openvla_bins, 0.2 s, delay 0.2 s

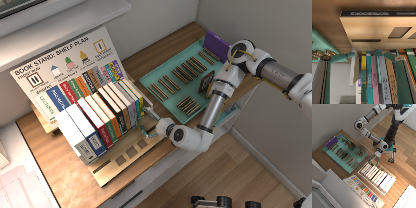R -40 66 1056, -50 -19 85, -86 6 -50, 70, tips 0 -41 199, 36 21 200, -37 21 199. Base. Camera 1007, 0 -52 -85

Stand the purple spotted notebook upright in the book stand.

136 115 100 122 131 121 58 128 129 127 126 127 127 131 126 127 128 128 128
